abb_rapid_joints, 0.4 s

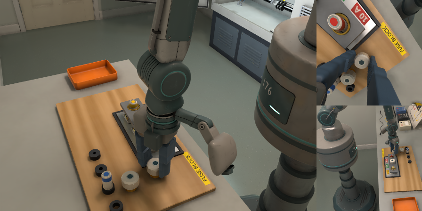R joints -15 52 117 -1 11 -30, 470 114 42, -1 0 -100, -71 71 0, 36. Torso joints 327. Camera 569 567 566, -15 -79 -60, -98 19 0
MoveAbsJ [-14.6,52.0,117.2,-0.8,11.0,-29.5], vmax, fine, tool0;
g_MoveTo 36.4;
Set_torso [327.3];

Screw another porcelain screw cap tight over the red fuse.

MoveAbsJ [-14.1,47.6,119.0,-1.0,13.6,-34.0], vmax, fine, tool0;
g_MoveTo 26.1;
